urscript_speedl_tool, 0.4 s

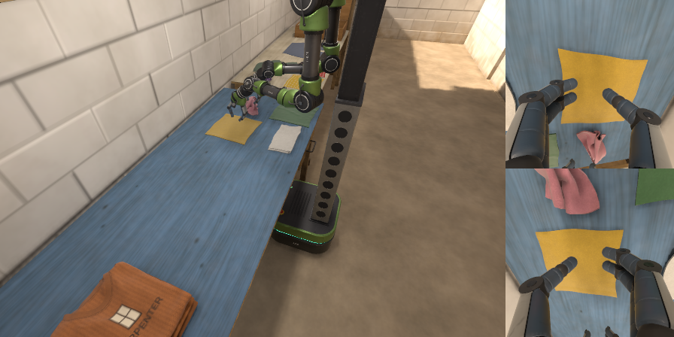R -22 765 1521, -16 99 6, 90 17 -39, 36, tips 0 -27 146, 12 26 146, -12 26 147. L -109 766 1317, -15 99 7, -90 -17 39, 37, tips 0 28 145, 12 -26 147, -12 -26 147. Base. Camera 1725, -1 67 75, 100 2 0

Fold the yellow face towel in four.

speedl(in_tool([-0.010, -0.083, 0.120, -0.22, 0.02, 0.03]), a=5) # right
rq_move(182) # right
set_thumb([0.000, 0.000, 0.000]) # right
set_index([0.000, 0.000, 0.000]) # right
set_middle([0.000, 0.000, 0.000]) # right
speedl(in_tool([0.009, 0.089, 0.120, 0.20, -0.01, 0.03]), a=5) # left
rq_move(181) # left
set_thumb([0.000, 0.000, 0.000]) # left
set_index([0.000, 0.000, 0.000]) # left
set_middle([0.000, 0.000, 0.000]) # left
set_base([0.000, 0.000, 0.000])
